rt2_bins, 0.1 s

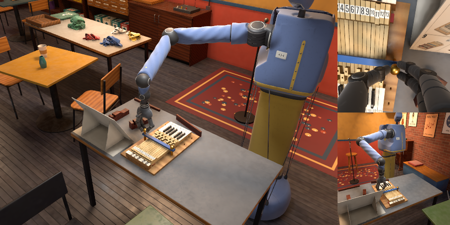R 637 -750 114, 0 0 -100, -15 -99 0, 14, tips 0 -19 176, 15 17 178, -15 19 178. Base. Camera 1999 87 1293, -75 -37 -55, -45 89 2

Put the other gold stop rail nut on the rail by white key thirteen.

0 128 128 125 128 127 128 255 128 128 128 128 128 128 128 128 128 128 128 128
